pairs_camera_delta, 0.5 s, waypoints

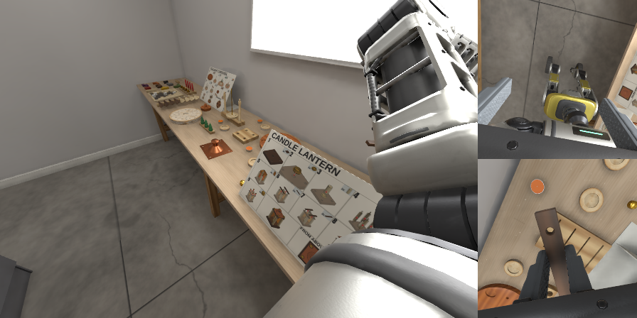R 515 -46 492, 0 77 64, -17 63 -76, 21. L -277 -62 7, 0 77 64, 82 -37 44, 110. Base. Head -35 40. Camera 1371, 0 -77 -64

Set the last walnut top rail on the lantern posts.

R: position x=+0 y=+0 z=+0 grip=-21 | L: position x=+0 y=+0 z=+0 | base forward=-141 left=+0 turn_left=+0.1
